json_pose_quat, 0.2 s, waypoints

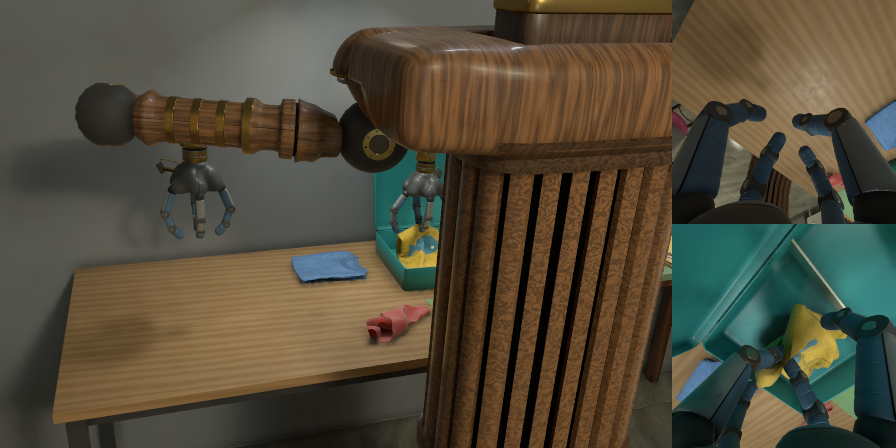R 790 -196 127, -1 0 -100, -100 6 1, 2, tips 0 -11 179, 80 0 179, -1 10 178, -80 0 179. L 584 502 259, 0 0 -100, 100 0 0, 20, tips 0 30 179, 47 0 179, 0 -9 179, -47 0 179. Base. Camera -939 630 872, 89 -28 -37, -29 -96 3
{"right": {"position": [0.790, -0.196, 0.127], "rotation": [0.002, 0.687, -0.727, -0.001], "gripper": 0.002, "thumb": [0.000, -0.011, 0.179], "index": [0.080, 0.000, 0.179], "middle": [-0.001, 0.010, 0.178], "ring": [-0.080, 0.000, 0.179]}, "left": {"position": [0.584, 0.502, 0.259], "rotation": [0.001, 0.707, 0.707, -0.001], "gripper": 0.020, "thumb": [0.000, 0.030, 0.179], "index": [0.047, 0.000, 0.179], "middle": [0.000, -0.009, 0.179], "ring": [-0.047, 0.000, 0.179]}, "base": [0.000, 0.000, 0.000]}

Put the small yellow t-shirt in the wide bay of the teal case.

{"right": {"position": [0.813, -0.197, 0.099], "rotation": [0.002, 0.686, -0.728, 0.000], "gripper": 0.000, "thumb": [0.000, -0.008, 0.178], "middle": [0.000, 0.003, 0.174], "ring": [-0.079, 0.000, 0.179]}, "left": {"rotation": [0.002, 0.703, 0.711, -0.002], "thumb": [0.000, 0.029, 0.179], "index": [0.048, 0.000, 0.179], "middle": [0.000, -0.008, 0.178]}}
